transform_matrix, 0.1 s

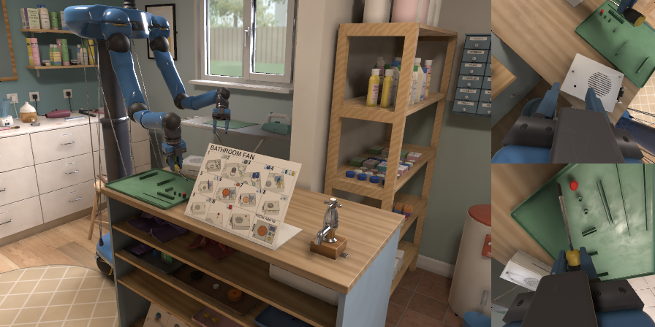R 484 -458 116, -5 22 -97, -65 -75 -14, 26. L 565 -79 207, 12 -58 -80, -98 -20 0, 52. Base. Camera 1184 -1917 639, -24 92 -30, 97 26 2
right matrix: 0.758 -0.650 -0.050 0.484 -0.626 -0.747 0.222 -0.458 -0.182 -0.137 -0.974 0.116; gripper: 0.026
left matrix: 0.158 -0.980 0.120 0.565 -0.787 -0.198 -0.585 -0.079 0.597 -0.002 -0.802 0.207; gripper: 0.052
base: 0.000 0.000 0.000

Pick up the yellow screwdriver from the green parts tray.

right matrix: 0.662 -0.747 -0.064 0.504 -0.695 -0.643 0.321 -0.406 -0.281 -0.168 -0.945 0.123; gripper: 0.001
left matrix: 0.144 -0.980 0.135 0.575 -0.722 -0.198 -0.663 -0.099 0.676 -0.002 -0.737 0.224
